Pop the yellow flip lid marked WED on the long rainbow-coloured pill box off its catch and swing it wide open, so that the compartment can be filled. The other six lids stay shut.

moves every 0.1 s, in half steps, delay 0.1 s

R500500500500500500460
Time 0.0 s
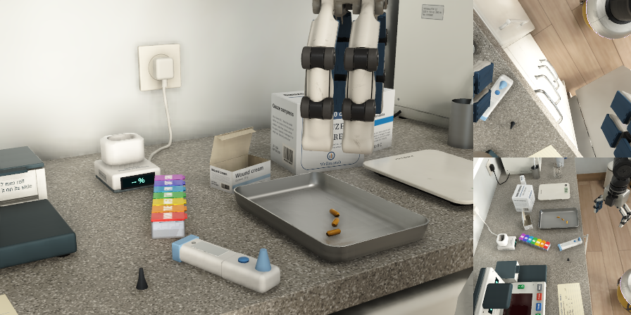C516 R520527373500600500473500404120e535402319

R493502513500508502460
R483504537499520506460
R472506566499536512460
R462508589501550516460
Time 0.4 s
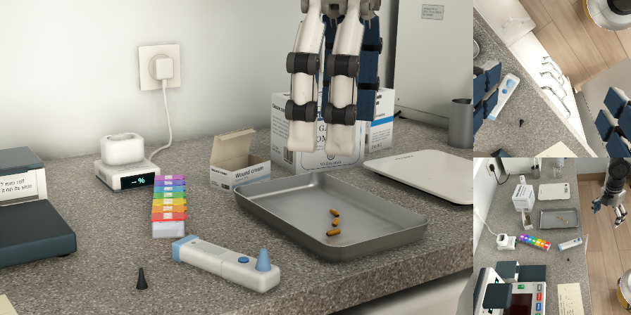C516 R517527377497600500464499407105e534403322

R457510601500556518460
R455512604500558518460
R455516604502558520460
R455518604502558520461
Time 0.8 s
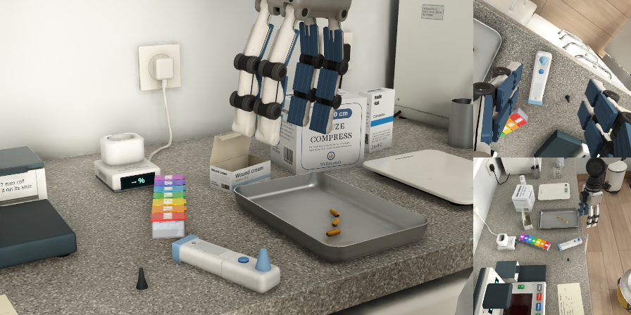C516 R508530398485599503430492429067e533412334

R455518602502558518500
R455520602502558518500
R455524604502560520500
R457530605502560520500
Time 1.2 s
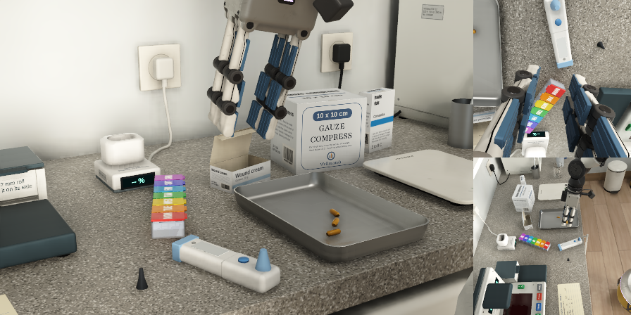C516 R499534420475596512409481464033e530423346

R457536599502558518500
R457544597502558518500
R460556589502560520500
R467570579502560520500
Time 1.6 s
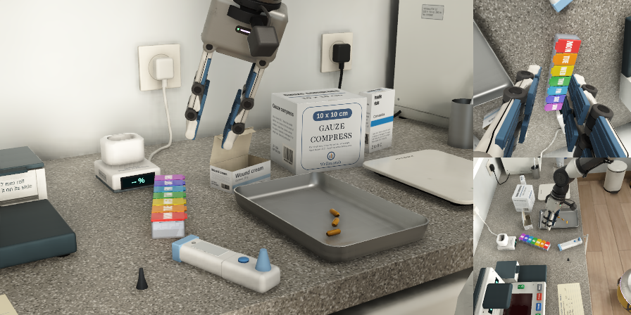C516 R490542441470592524405469504033e527439356

R477568556503550516500
R485556529503536512500
R493534509501520506500
R500514502502508502500
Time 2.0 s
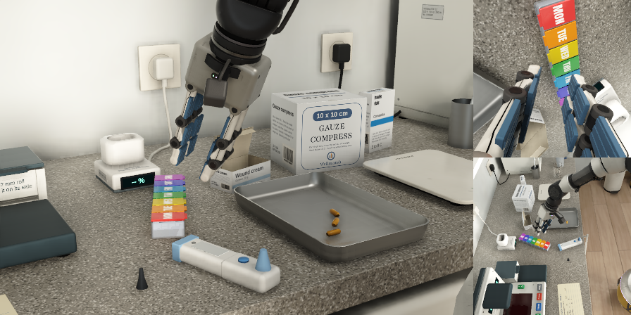C516 R486555451470589534415459533033e524454362

hold
R500500500
R500500500500500500500
R498508504
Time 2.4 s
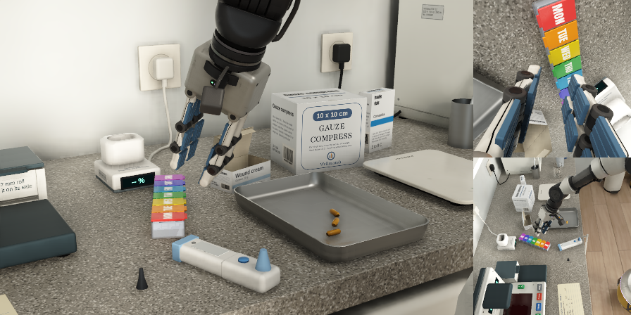C516 R486556451470589535416458534033e523454362

R493522511
R488534517502500500500
R486540517
R486536517
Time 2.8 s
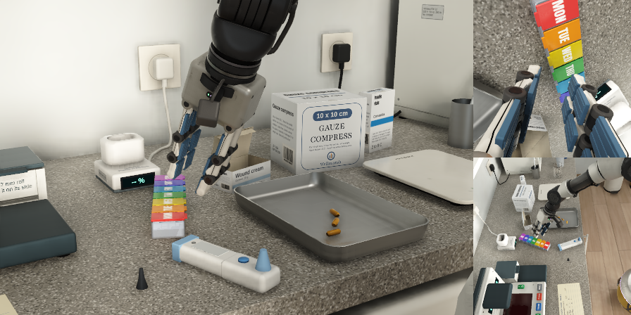C516 R484561453470589535416458534033e522460363

R489530513502500500500
R491526509
R493524505
R496516504
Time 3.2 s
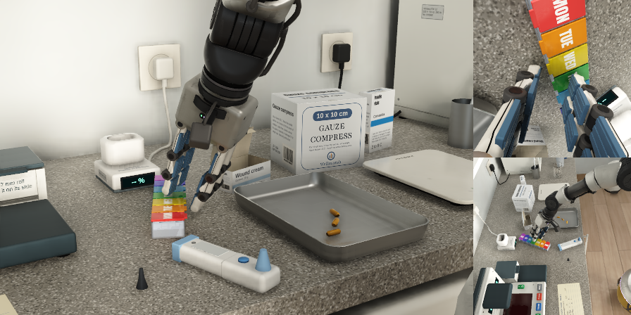C516 R482567456470588536416458534033e521468364

R496512504500500500488
hold
hold
hold
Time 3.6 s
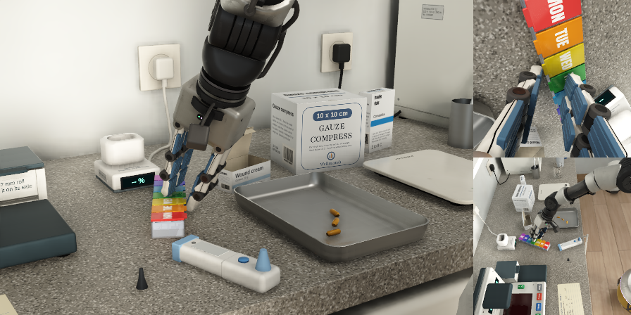C516 R481567456469588536416457533027e521470365

R500514500
R498512500499502488500
R496510500500500476500
R494508499503500468500
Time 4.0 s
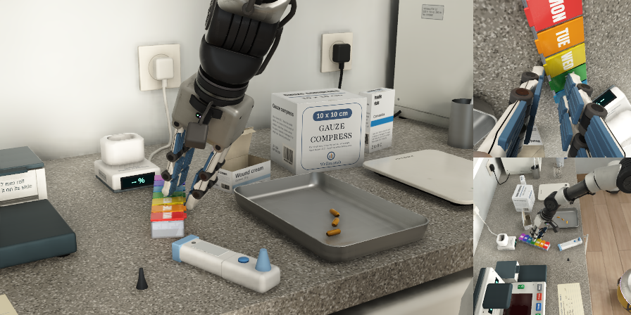C516 R481567456473589536414461534024e520470365

R494508497503500466500
R494508497503502466500
R492508497501502466500
R494510497500500474500
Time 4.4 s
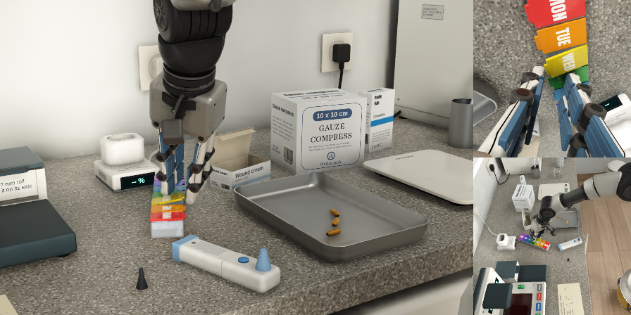C516 R480565456494592539408480533023e513473362

R498512498501500486500
hold
hold
R502512498498500500505
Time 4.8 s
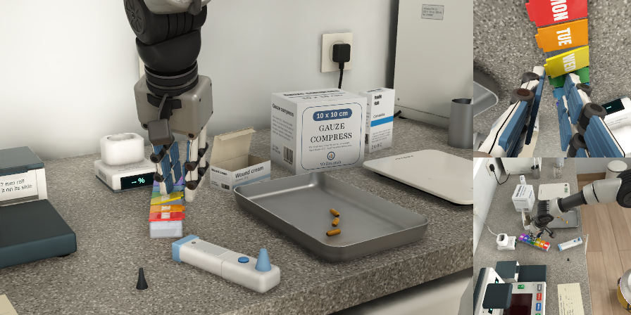C516 R479565456501592540406487533023e510477361

R504506498497500514503
R506498499495500530500
R506494499495502538500
R504490500497502538500
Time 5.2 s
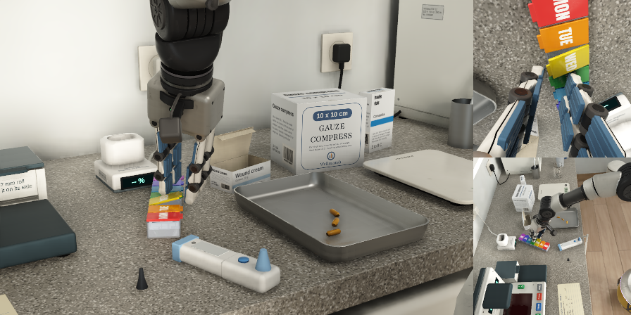C516 R480565456489592538409475533026e513472362

R500488500497500532500
R496482502498500522500
R488474501
R482472498
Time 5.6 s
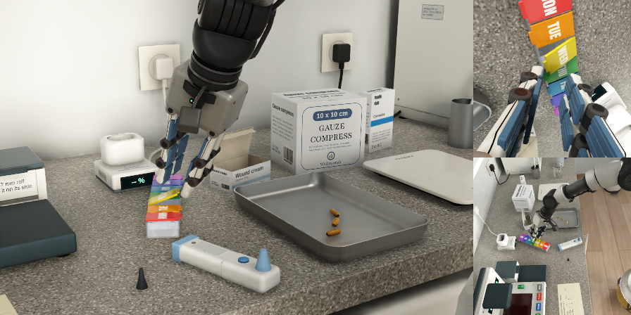C516 R479562456471589536416458534026e519467364

R476474496
R472476496
R468482495
R468488493
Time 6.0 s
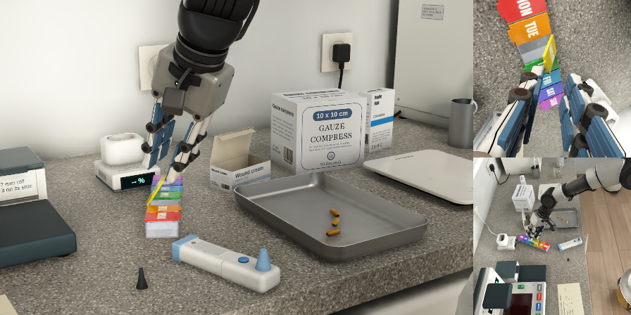C516 R474556456471589536416458534026e518464363

R470496493
R470500495
R472504498
R476506498
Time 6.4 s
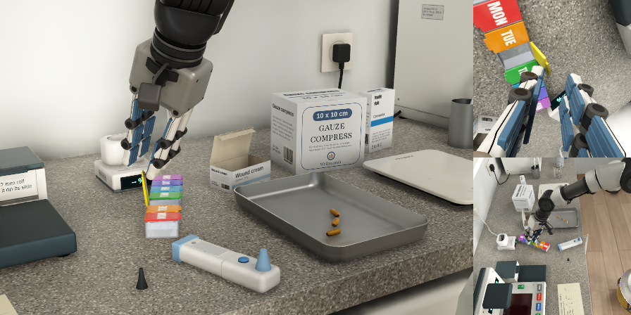C516 R468555454471589536416459534026e514465362

R480506498
R486506499
hold
hold
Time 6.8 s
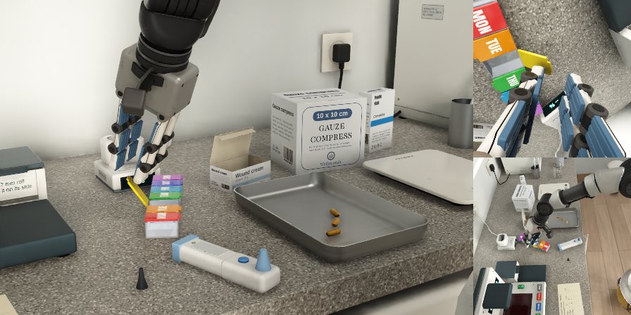C516 R464557454471589536416459534026e512468361

hold
R500500500
R500498500
R506484501
R510466501502500500540
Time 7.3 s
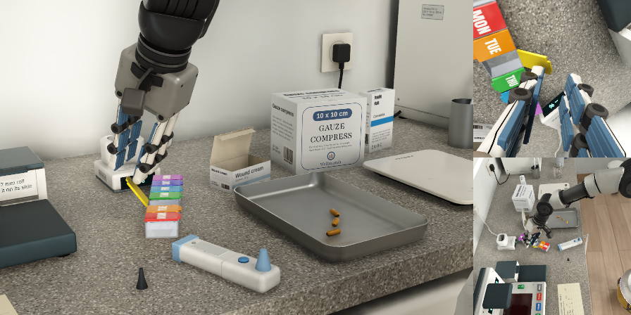C516 R464556454471589536416459534026e512468361

R510440497
R507422493
R503412490
R499422488498500500500
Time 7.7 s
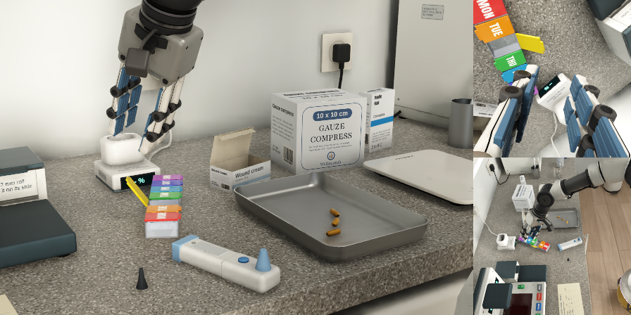C516 R466543453471588537416458534042e513458359

R497440490
R497464492
R498484496
hold
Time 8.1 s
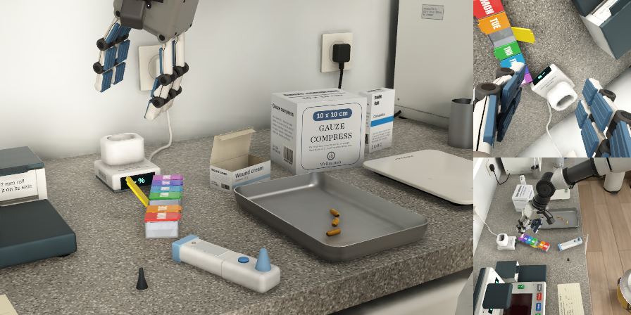C516 R466532451471588536416458534066e514449356

hold
hold
hold
hold
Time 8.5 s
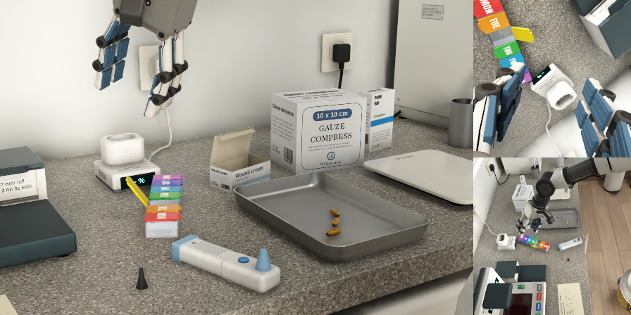C516 R466532451471589536416458534066e514448356

hold
hold
hold
hold
